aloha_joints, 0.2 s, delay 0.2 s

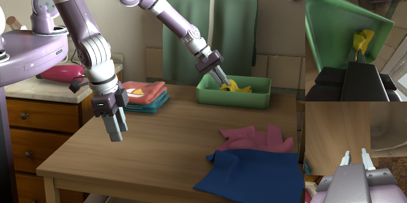R joints 15 21 47 81 29 26 -41, 474 -249 922, 17 17 -97, 4 -98 -17, 35. L joints 24 55 45 33 54 18 18, 659 391 868, 62 0 -78, 78 1 62, 9. Torso joints 756. Base. Camera 850 -1221 1383, -26 90 -34, 96 28 -1
[0.415, 0.967, 0.792, 0.568, 0.949, 0.314, 0.318, 0.10, 0.260, 0.371, 0.815, 1.418, 0.499, 0.461, -0.722, 0.37, 0.756, 0.000, 0.000, 0.000]

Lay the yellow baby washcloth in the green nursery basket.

[0.410, 1.068, 0.666, 0.577, 0.878, 0.320, 0.390, 0.06, 0.260, 0.371, 0.815, 1.418, 0.499, 0.461, -0.722, 0.37, 0.756, 0.000, 0.000, 0.000]
